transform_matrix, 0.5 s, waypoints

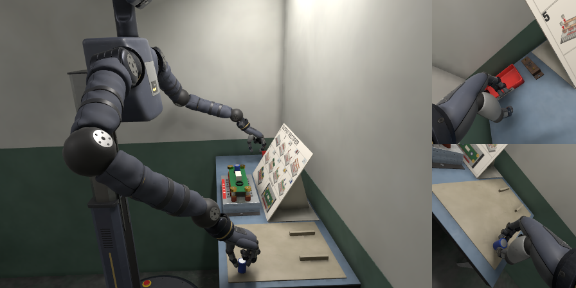R 407 -368 890, 0 0 -100, 93 37 0, 17, tips 15 31 124, 23 63 125, 6 63 125, -10 40 64, -21 39 58. L 540 447 929, 0 1 -100, -100 -3 0, 32, tips 15 -23 124, 24 -70 125, 6 -70 125, -10 -41 66, -21 -39 59. Base. Camera 369 -1039 1475, -3 95 -32, 100 2 -4
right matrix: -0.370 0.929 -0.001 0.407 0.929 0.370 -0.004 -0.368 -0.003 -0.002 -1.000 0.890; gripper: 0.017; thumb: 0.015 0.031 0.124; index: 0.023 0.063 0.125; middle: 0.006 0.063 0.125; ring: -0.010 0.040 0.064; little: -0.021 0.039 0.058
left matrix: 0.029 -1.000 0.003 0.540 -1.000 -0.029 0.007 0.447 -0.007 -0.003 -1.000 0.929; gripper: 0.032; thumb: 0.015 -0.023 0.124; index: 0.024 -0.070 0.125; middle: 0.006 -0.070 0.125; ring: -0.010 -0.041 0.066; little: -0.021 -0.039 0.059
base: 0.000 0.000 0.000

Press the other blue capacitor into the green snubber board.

right matrix: -0.440 0.898 -0.001 0.410 0.898 0.440 -0.003 -0.289 -0.002 -0.002 -1.000 0.925; gripper: 0.001; thumb: 0.017 0.049 0.118; index: 0.022 0.052 0.122; middle: 0.005 0.053 0.121; ring: -0.010 0.041 0.058; little: -0.021 0.040 0.053
left matrix: 0.029 -1.000 0.003 0.539 -1.000 -0.029 0.007 0.447 -0.006 -0.003 -1.000 0.929; thumb: 0.016 -0.023 0.124; index: 0.024 -0.071 0.125
